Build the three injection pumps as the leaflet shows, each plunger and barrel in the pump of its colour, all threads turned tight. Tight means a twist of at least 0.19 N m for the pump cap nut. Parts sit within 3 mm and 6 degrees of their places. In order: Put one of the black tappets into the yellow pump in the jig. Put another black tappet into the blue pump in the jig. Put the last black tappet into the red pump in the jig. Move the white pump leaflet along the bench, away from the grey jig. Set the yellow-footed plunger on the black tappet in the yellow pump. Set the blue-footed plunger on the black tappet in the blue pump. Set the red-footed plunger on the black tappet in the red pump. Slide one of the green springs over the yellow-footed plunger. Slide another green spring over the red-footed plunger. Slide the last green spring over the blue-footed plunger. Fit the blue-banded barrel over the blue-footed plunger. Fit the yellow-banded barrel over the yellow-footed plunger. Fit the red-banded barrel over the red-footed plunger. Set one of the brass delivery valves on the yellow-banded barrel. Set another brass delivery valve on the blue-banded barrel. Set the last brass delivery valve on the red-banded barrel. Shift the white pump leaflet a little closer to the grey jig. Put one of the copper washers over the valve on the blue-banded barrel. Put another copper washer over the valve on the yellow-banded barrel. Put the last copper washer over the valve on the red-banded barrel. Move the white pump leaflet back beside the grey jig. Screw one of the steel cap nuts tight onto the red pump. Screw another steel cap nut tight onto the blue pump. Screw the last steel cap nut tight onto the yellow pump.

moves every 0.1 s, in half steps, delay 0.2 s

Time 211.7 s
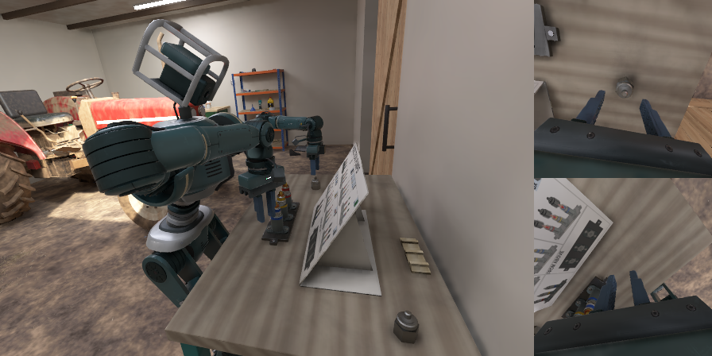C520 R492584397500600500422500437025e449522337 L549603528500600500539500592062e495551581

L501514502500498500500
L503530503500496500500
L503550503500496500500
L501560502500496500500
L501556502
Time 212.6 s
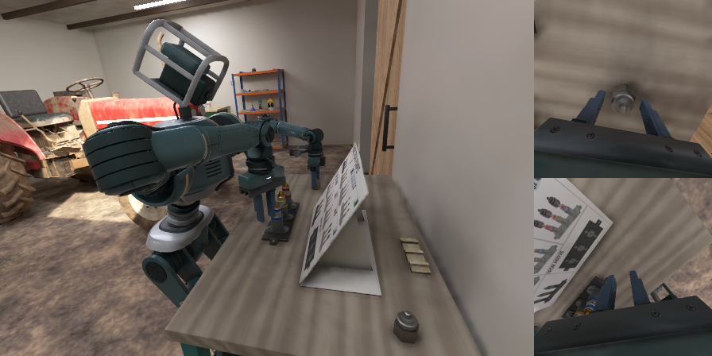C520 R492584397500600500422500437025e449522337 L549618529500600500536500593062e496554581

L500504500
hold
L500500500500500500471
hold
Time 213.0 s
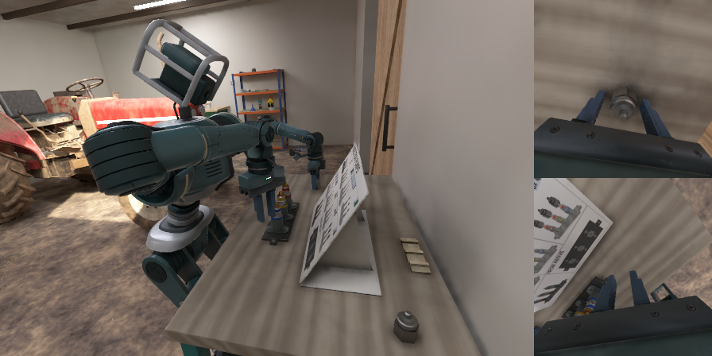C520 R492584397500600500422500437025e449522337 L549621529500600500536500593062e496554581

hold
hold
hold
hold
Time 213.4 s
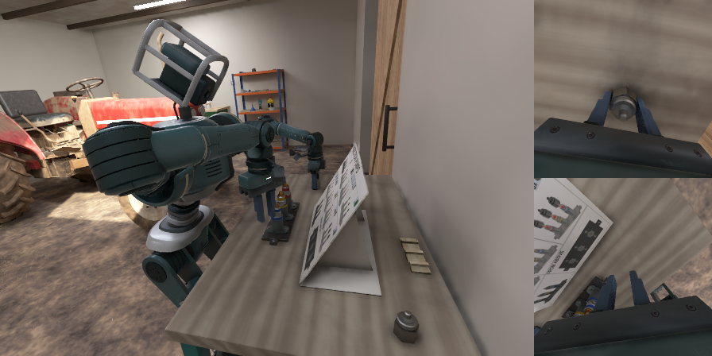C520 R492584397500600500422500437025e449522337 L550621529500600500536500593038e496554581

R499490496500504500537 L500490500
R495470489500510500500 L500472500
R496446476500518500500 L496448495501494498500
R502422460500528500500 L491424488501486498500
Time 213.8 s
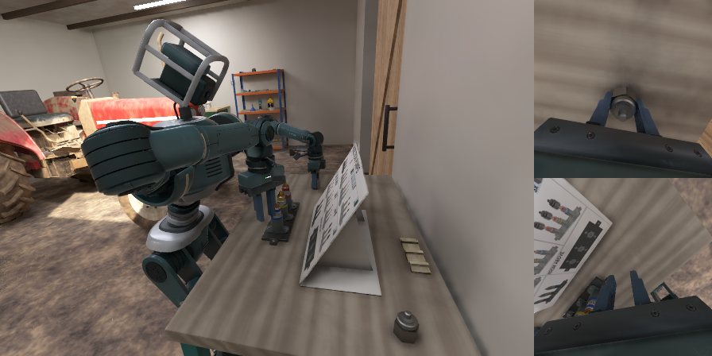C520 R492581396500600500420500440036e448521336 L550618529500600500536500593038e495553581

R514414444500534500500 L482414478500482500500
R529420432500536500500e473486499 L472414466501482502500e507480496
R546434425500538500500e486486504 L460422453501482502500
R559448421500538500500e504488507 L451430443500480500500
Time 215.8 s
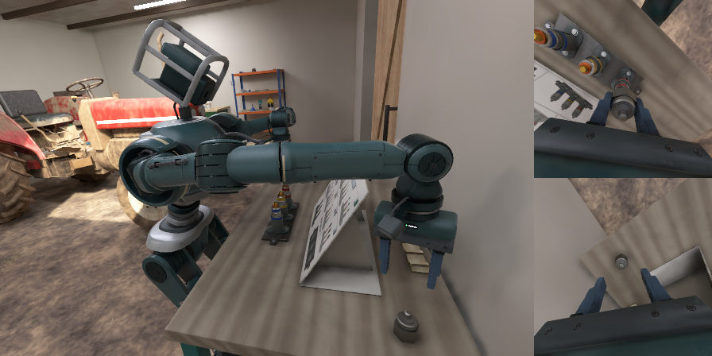C520 R554594340500600501423499564062e481535354 L511588483500600500485500599038e521544557

R508544506
R503518503499502498500
hold
hold
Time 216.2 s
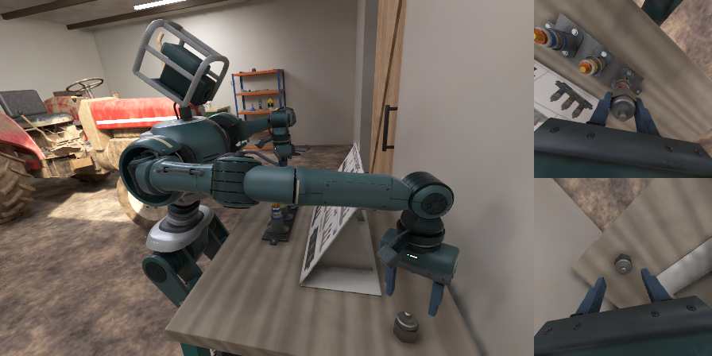C520 R556604342500600500429500570062e483541356 L511588483500600500485500599038e521544557

R500500500500500500500
L502500499
L504504499
L504508501
L504510501
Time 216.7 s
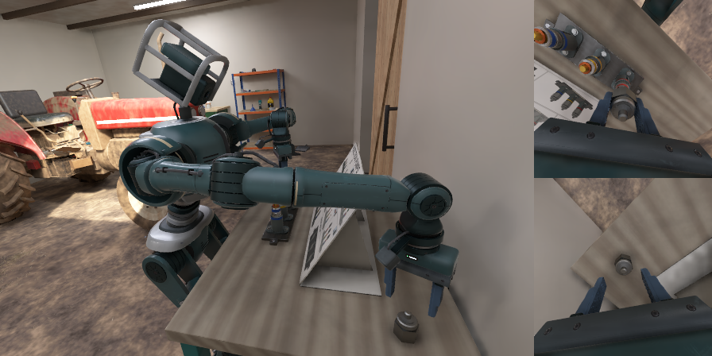C520 R556604342500600500429500570062e483541355 L511589483500600500485500599038e521544557

L502510499
L502510499
L502510499
L500510500
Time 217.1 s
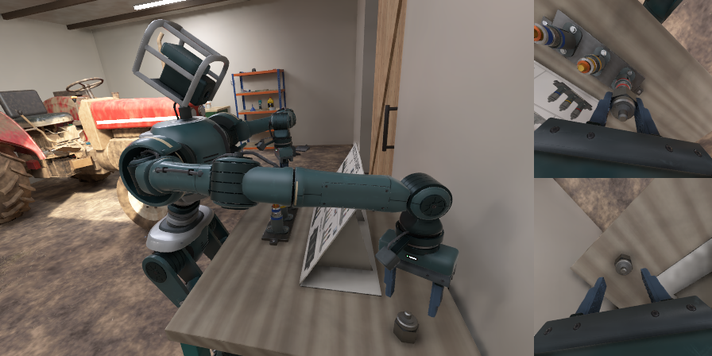C520 R556604342500600500429500570062e483541355 L512591483500600500485500599038e521545557

L500510500
L500510500
L500510500
L498510501
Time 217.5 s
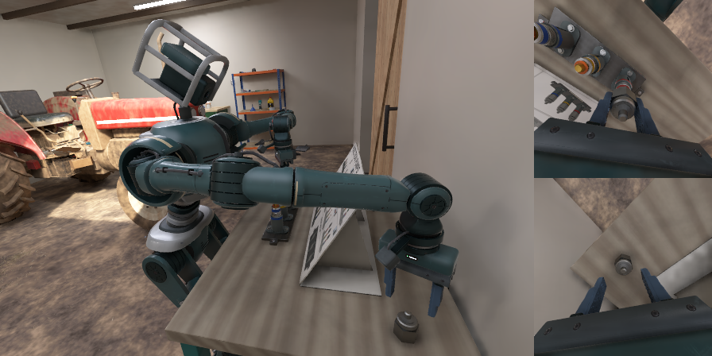C520 R556604342500600500429500570062e483541355 L512594483500600500485500599038e521547558

L500510500
L500510500
L500510500
L500512500
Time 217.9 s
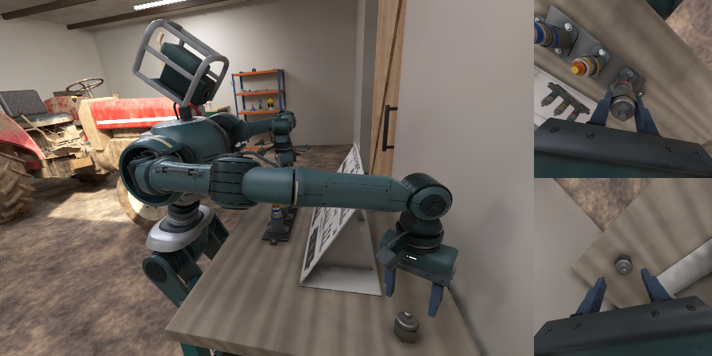C520 R556604342500600500429500570062e483541355 L512597483500600500485500599038e520548558

L500512500
L500510500
L500510500
L500510500
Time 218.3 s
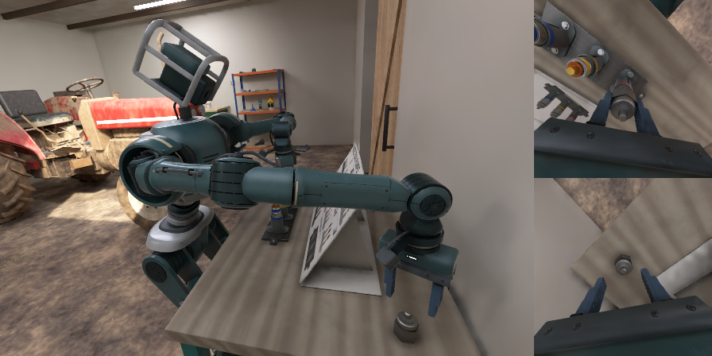C520 R556604342500600500429500570062e483541355 L512599483500600500485500599038e520549558

hold
L500498500
hold
hold
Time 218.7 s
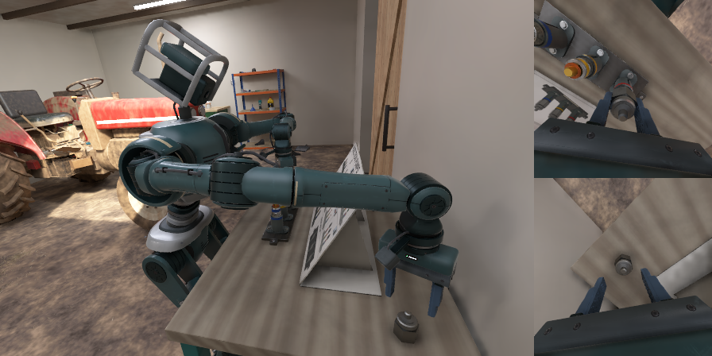C520 R556604342500600500429500570062e483541355 L512600483500600500485500599038e520550558

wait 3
L500500500500512500500
L500502500500546500500
L500502500500576500500
L500504500499590498500
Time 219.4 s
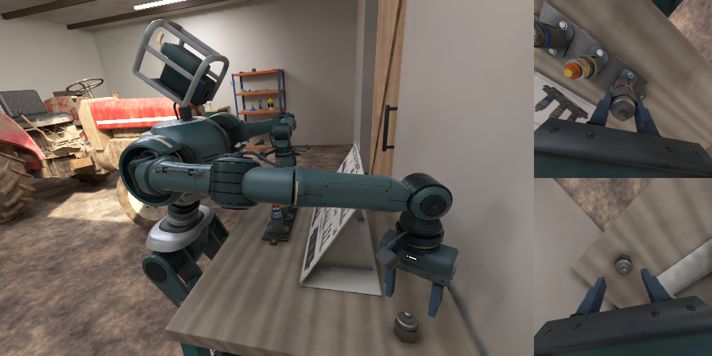C520 R556604342500600500429500570062e483541355 L512600483500600500492500600038e521550558

L500504500499592498500
L500502500500594500500
L500502500500594500500
L500502500499592498500
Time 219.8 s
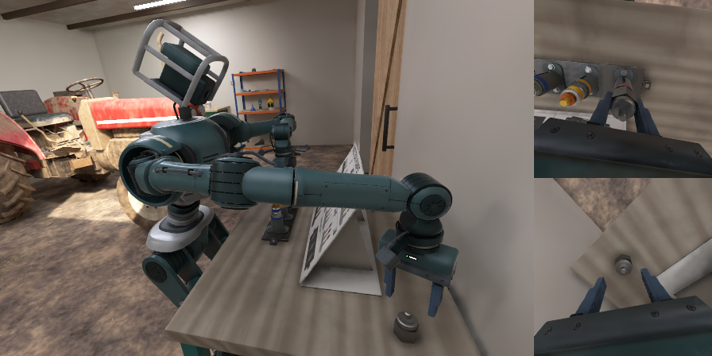C520 R556604342500600500429500570062e483541355 L512600483500600500562500578038e521551557

L500502500499592498500
L500502500500594500500
L500502500500594500500
L500502500500594500500
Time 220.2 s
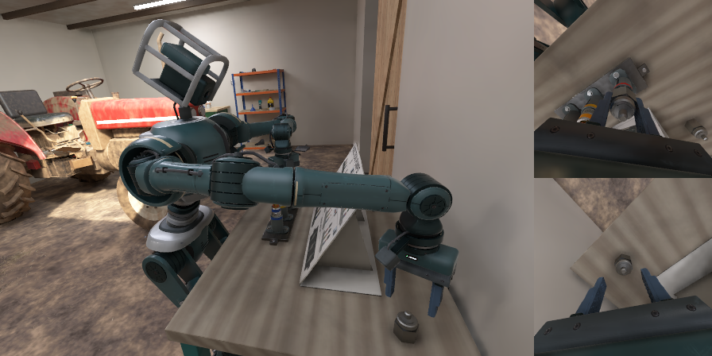C520 R556604342500600500429500570062e483541355 L512600483500600500595500530038e521552557

L500502500500592500500
L500502500499592498500
L500502500499594498500
L500502500499594498500
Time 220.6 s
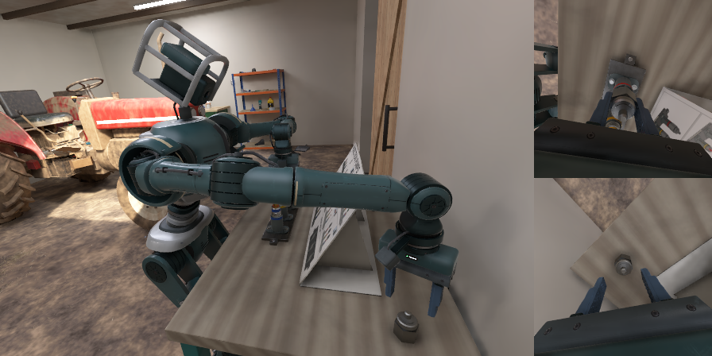C520 R556604342500600500429500570062e483541355 L512600483500600500589500454038e521553557

L500502500500594500500
L500502500500594500500
L500502500499592498500
L500502500499594498500
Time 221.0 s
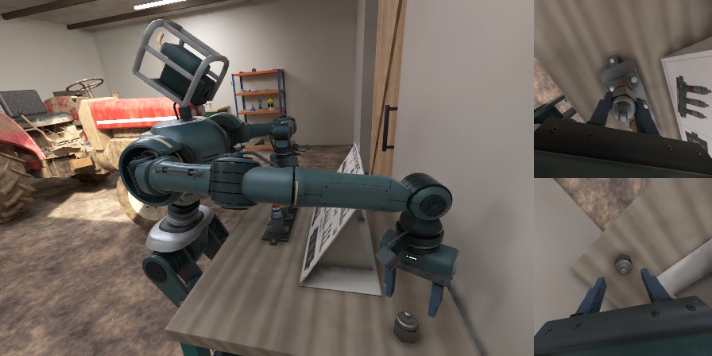C520 R556604342500600500429500570062e483541355 L512600483500600501547500412038e521554557

L500502500500594500500
L500502500500594500500
L500502500500592500500
L500502500500592500500
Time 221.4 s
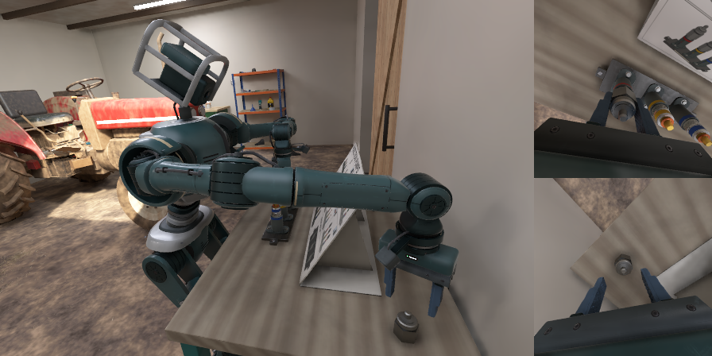C520 R556604342500600500429500570062e483541355 L512600483500600501480501402038e521555557

L500502500498594501500
L500502500498594501500
L500502500499592498500
L500502500499592498500
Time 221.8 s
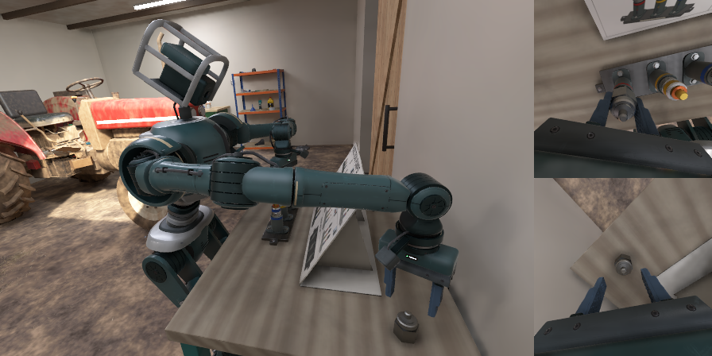C520 R556604342500600500429500570062e483541355 L512600483500600501417500444038e521556557

L500502500500570500500
L500502500500534500500
hold
hold
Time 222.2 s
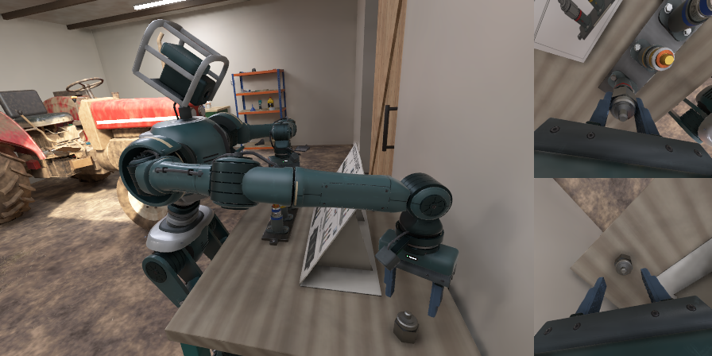C520 R556604342500600500429500570062e483541355 L512600483500600501401500488038e521556557

L500500500500500500500
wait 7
L500500500500500500512
hold
hold
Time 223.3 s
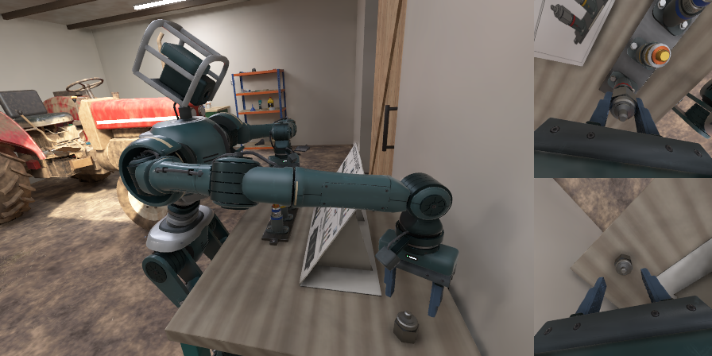C520 R556604342500600500429500570062e483541355 L512600483500600501401500490040e521556557

hold
L500500500500498500500
L500500500500464500500
L500502500500418500500
L500502500500390500500
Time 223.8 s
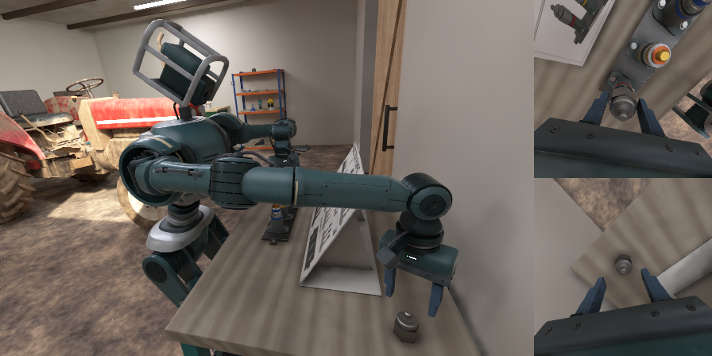C520 R556604342500600500429500570062e483541355 L512600483500600501402500480050e521556557

L500502500500382500500
L500500500498382501500
L500500500498382501500e498494507
L501500502500382500500
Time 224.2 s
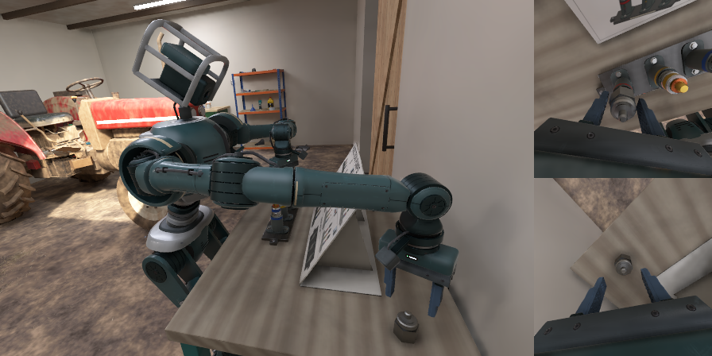C520 R556604342500600500429500570062e483541355 L512600483500600501440501420050e521557557

L500500500501380502500
L500500500501380502500
L500500500500382500500
L500500500500384500500
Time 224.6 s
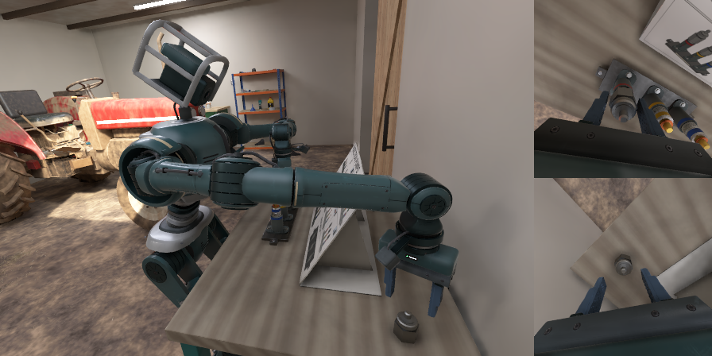C520 R556604342500600500429500570062e483541355 L512600483500600500534500406050e521557557

L500500500500382500500e500494500
L500500500500382500500
L500500500500382500500
L500500500500382500500
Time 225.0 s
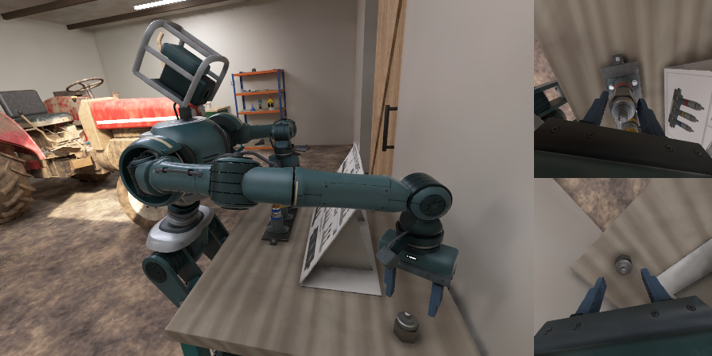C520 R556604342500600500429500570062e483540355 L512600483501600500594500466050e521556557

L500500500500382500500
L500500500498384501500e498494501
L500500500498384501500
L500500500500382500500
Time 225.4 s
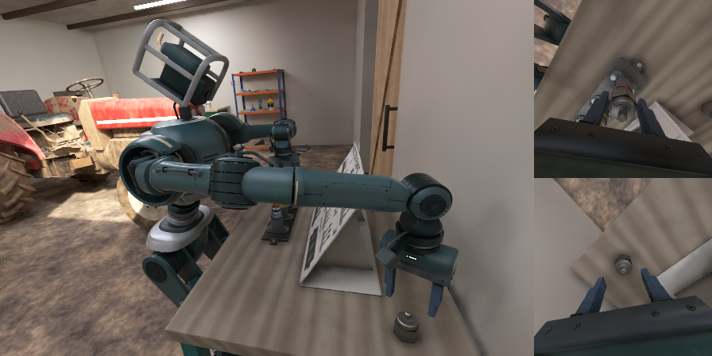C520 R556604342500600500429500570062e483541355 L512600483500600500587500549050e521556557

L498500501501382502500
L500500500501382502500
L500500500500382500500e501496502
L500500500500382500500
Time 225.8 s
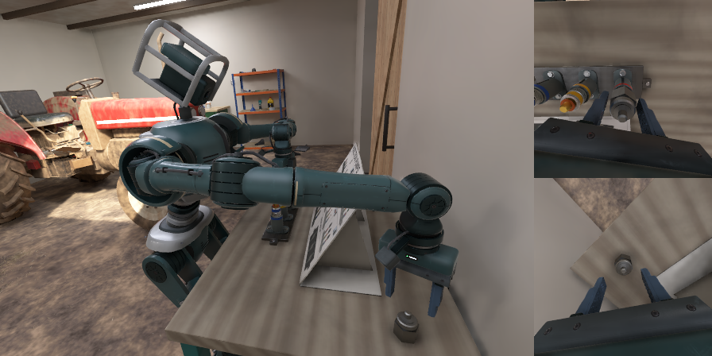C520 R556604342500600500429500570062e483541355 L512600483500600500529500596050e520556557

L500500500500382500483
L500500500501416502500
L500500500500464500500
L500500500500492500500
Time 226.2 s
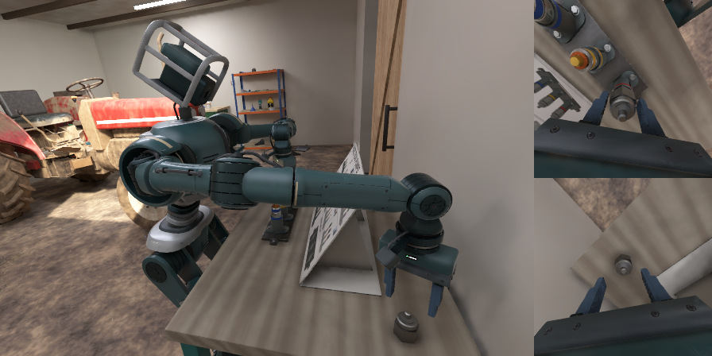C520 R556604342500600500429500570062e483541355 L512600483500600500444500583040e520556557

L500500500500502500500
L500500500500536500500
L500500500500582500500
L500500500500610500500e500498500
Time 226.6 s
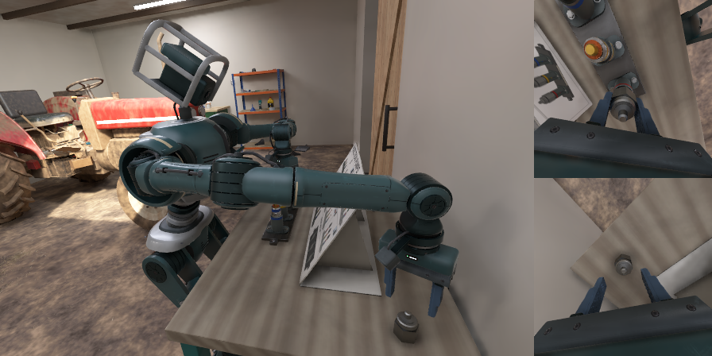C520 R556604342500600500429500570062e483541355 L512600483500600500443500582038e521556557

L500500500500616500500
L500500500499618498500
L500500500499618498500
L500500500499618498500e500496500
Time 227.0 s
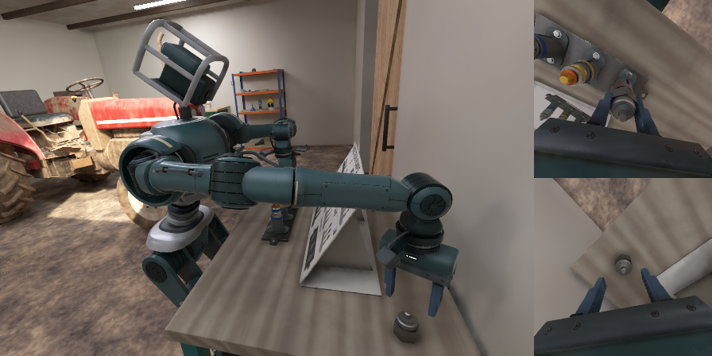C520 R556604342500600500429500570062e483541355 L512600483500600500519500598038e521556557

L500500500499618498500
L500500500499620498500
L501500502499620498500
L501500502499618498500
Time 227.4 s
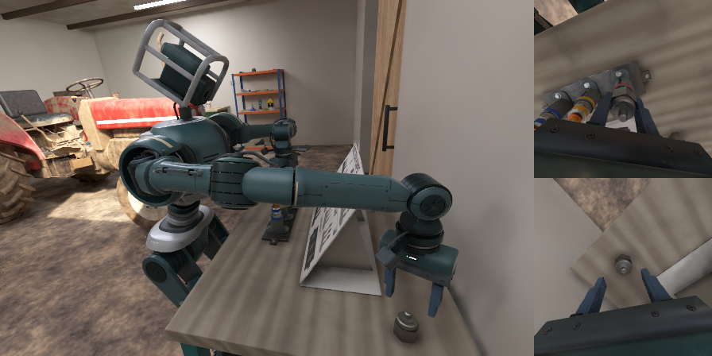C520 R556604342500600500429500570062e483541355 L512600483500600501592500538038e521556557

L500500500500618500500e501496502
L500500500500616500500
L500500500500616500500
L501500502500618500500
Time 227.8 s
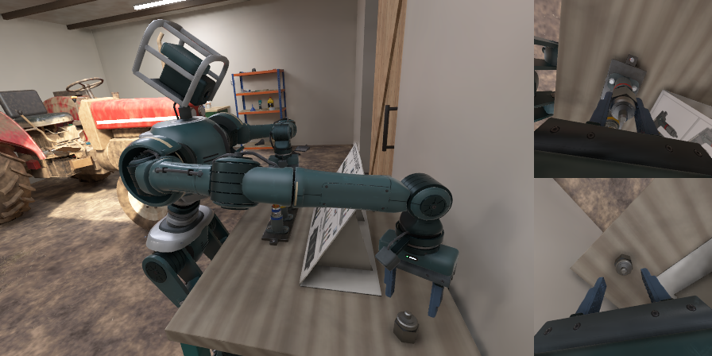C520 R556604342500600500429500570062e483541355 L512601483500600501589500454038e521556557

L501500502498618501500
L500500500498618501500e499494502
L500500500499620498500
L500500500499618498500
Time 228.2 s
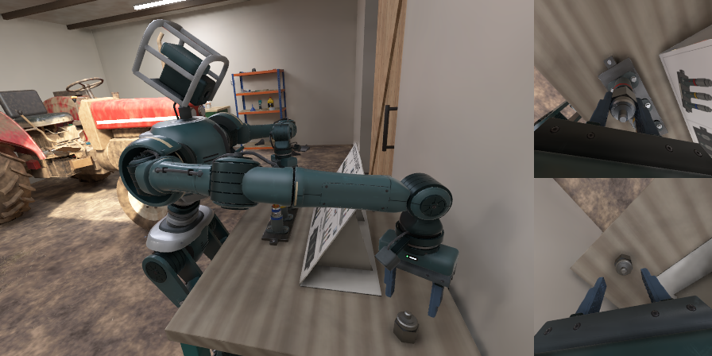C520 R556604342500600500429500570062e483541355 L512601483500600501522501402038e521556557

L500500500500618500500
L500500500500618500500
L500500500498618501500
L500500500498618501500e497498505
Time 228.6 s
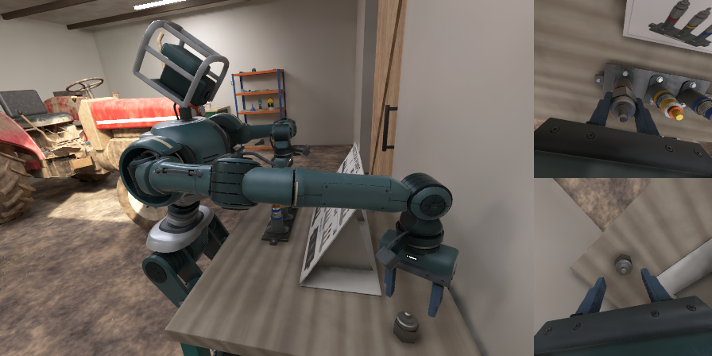C520 R556604342500600500429500570062e483541355 L512601483500600501440501420038e521557557

L500500500500618500500
L500500500498584501500
L500500500498538501500
hold
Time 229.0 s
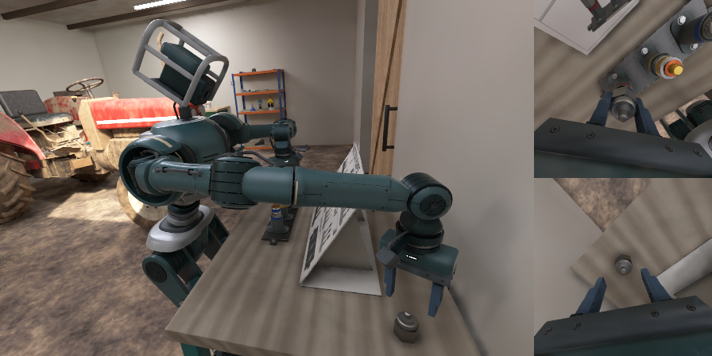C520 R556604342500600500429500570062e483541355 L512601483500600501401500486038e521557557

hold
L500500500500500500512
hold
hold
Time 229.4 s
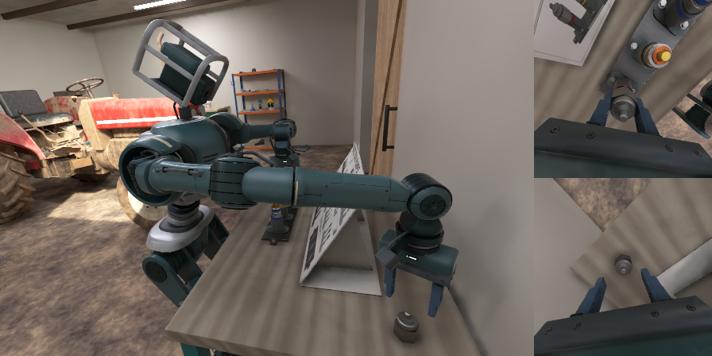C520 R556604342500600500429500570062e483541355 L512601483500600501401500490042e521557557

hold
L500500500498498501500
L500500500500464500500
L500500500500418500500
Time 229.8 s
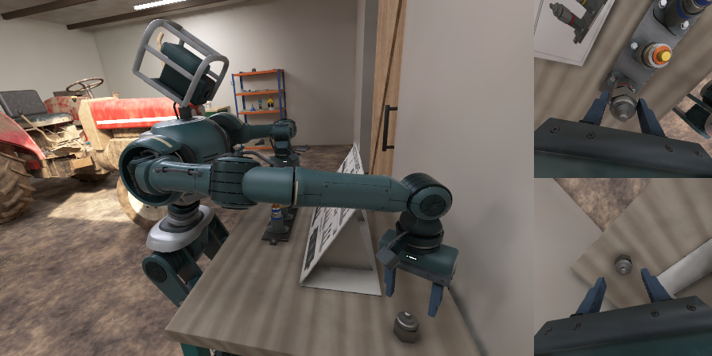C520 R556604342500600500429500570062e483541355 L512601483500600500401500489050e520557557

L500500500500390500500e500498500
L500500500500384500500
L500500500500382500500
L500500500500382500500
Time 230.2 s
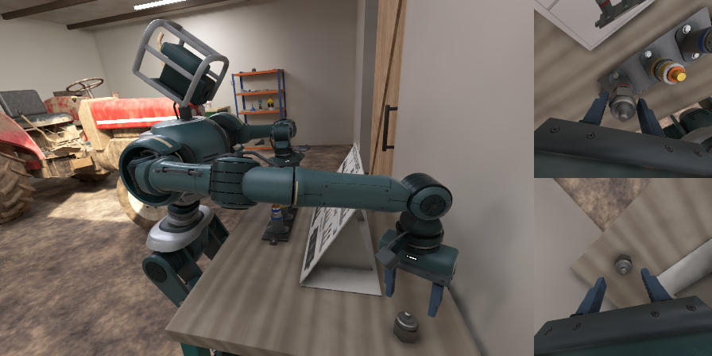C520 R556604342500600500429500570062e483541355 L512601483500600500432501427050e521557557

L500500500500382500500e501496502
L500500500498382501500
L500500500498382501500
L500500500501382502500
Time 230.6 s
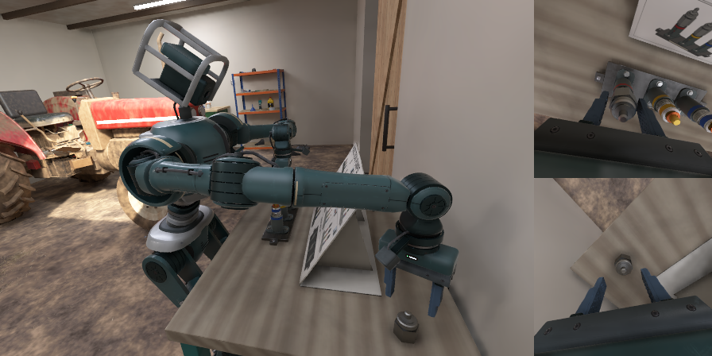C520 R556604342500600500429500570062e483541355 L512601483501600500502500400050e520556557

L500500500501382502500e501498502
L500500500500382500500
L500500500500382500500
L500500500500382500500
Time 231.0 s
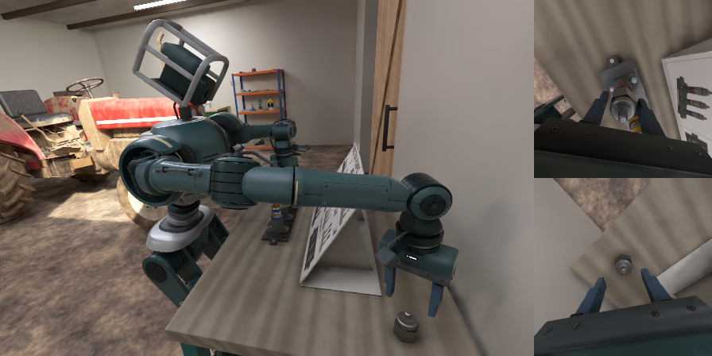C520 R556604342500600500429500570062e483541355 L512601483500600500578500437050e520556557

L500500500500384500500e501496502
L500500500500382500500
L500500500500382500500
L500500500500382500500
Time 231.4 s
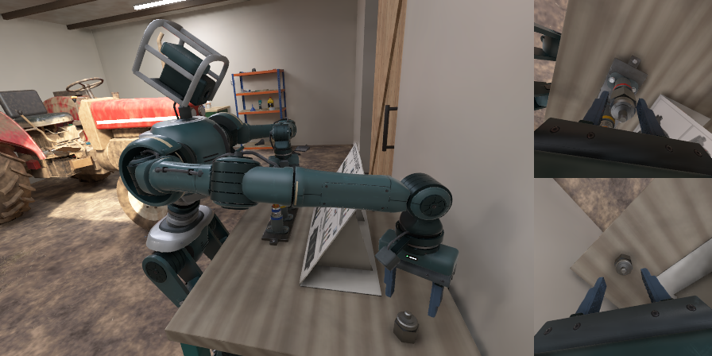C520 R556604342500600500429500570062e483541355 L512601483501600500598499519050e521556557

L500500500498382501500e498496501
L500500500498382501500
L500500500501382502500
L500500500501382502500
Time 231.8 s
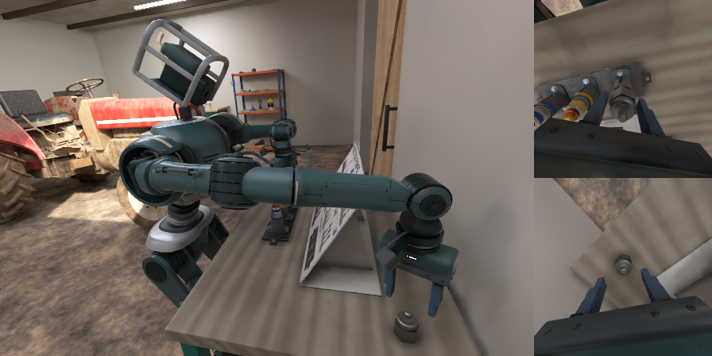C520 R556604342500600500429500570062e483541355 L512601483501600500539500592050e520556557

L500500500500382500500
L500500500500384500483e500496500
L500500500500418500500
L500500500500462500500
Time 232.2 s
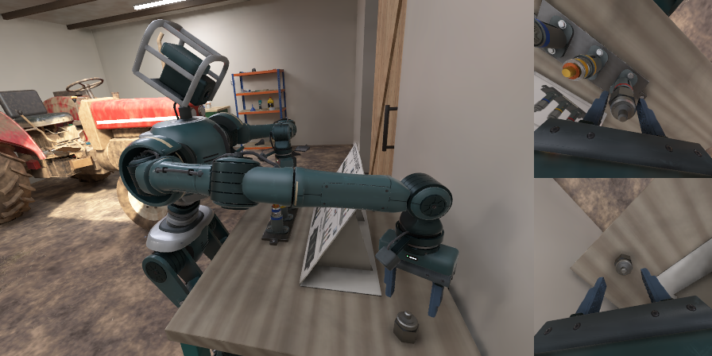C520 R556604342500600500429500570062e483541355 L512601483501600500465500594050e520556557

hold
L500500500500502500500
L500500500500536500500
L500500500500582500500
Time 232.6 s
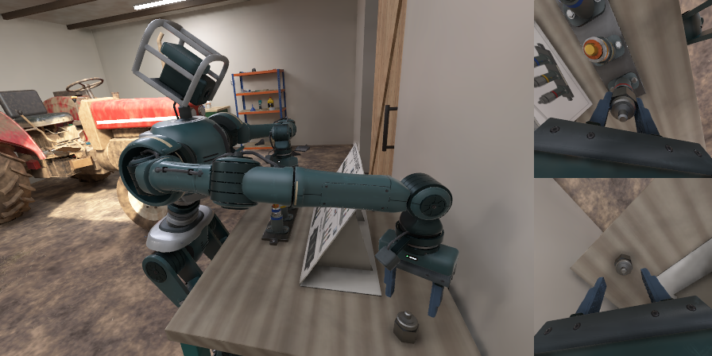C520 R556604342500600500429500570062e483541355 L512601483501600500441500581038e520556557

L500500500500610500500
L500500500500616500500
L500500500500618500500e501494502
L500500500500618500500
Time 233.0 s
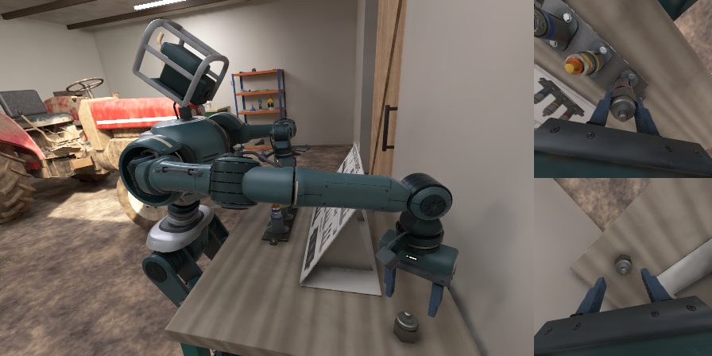C520 R556604342500600500429500570062e483541355 L512601483500600500508500600038e520557557

L500500500499620498500
L501500502499620498500
L501500502499618498500
L501500502499618498500
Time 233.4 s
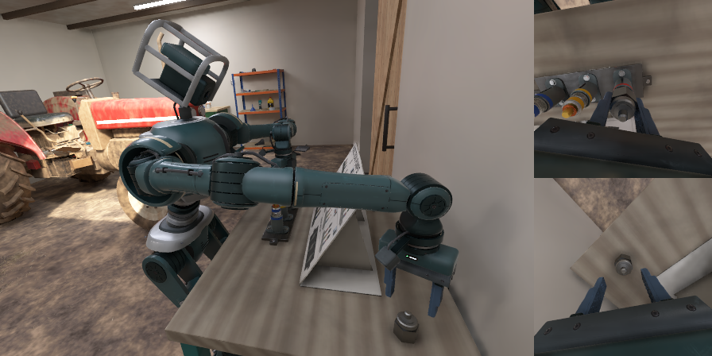C520 R556604342500600500429500570062e483541355 L512601483500600500575500566038e521556557

L501500502499618498500e499496502
L501500502499618498500
L501500502499618498500
L501500502499618498500
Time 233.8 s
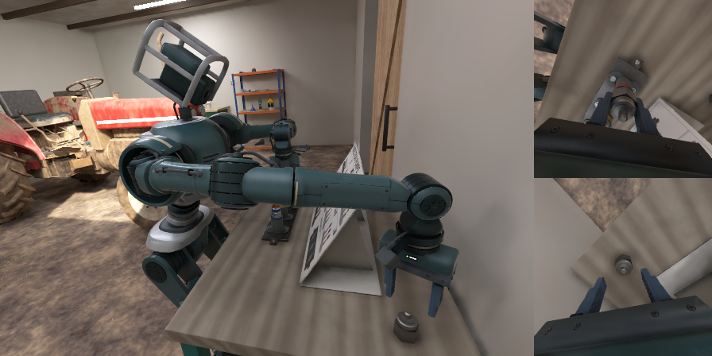C520 R556604342500600500429500570062e483540355 L512601482500600500599500485038e520556557

L501500502499618498500
L501500502499618498500
L501500502499618498500e499494504
L501500502499618498500
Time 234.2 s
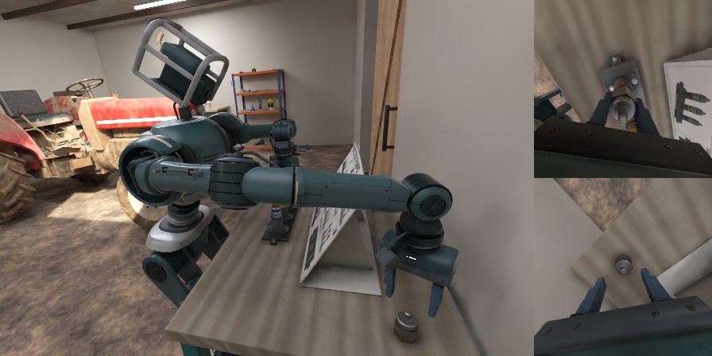C520 R556604342500600500429500570062e483541355 L512601483500600500543500410038e520557557

L500500500499618498500
L500500500499618498500
L500500500498620499500
L500500500498620499500
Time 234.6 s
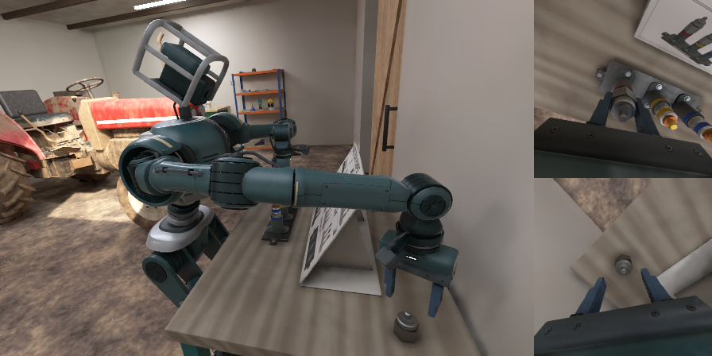C520 R556604342500600500429500570062e483541355 L512601483500600501459501409038e521557557

L500500500499618498500e500496500
L500500500499616498500
L500500500500584500500
L500500500500538500500
